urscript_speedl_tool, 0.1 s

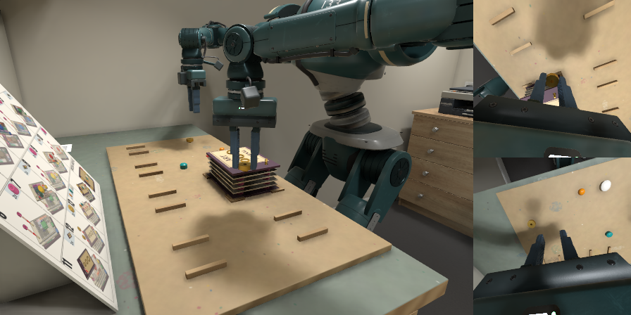R -138 153 944, -1 100 0, 45 1 -90, 30. L 15 188 522, -1 100 0, -98 0 17, 23. Base. Camera 1097, 0 32 95, 100 1 0

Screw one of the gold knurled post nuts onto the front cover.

speedl(in_tool([0.000, 0.000, 0.000, 0.00, 0.00, 0.00]), a=5) # right
rq_move(185) # right
speedl(in_tool([-0.177, 0.032, -0.036, -0.01, -0.03, -1.37]), a=5) # left
rq_move(222) # left
set_base([0.000, 0.000, 0.00])
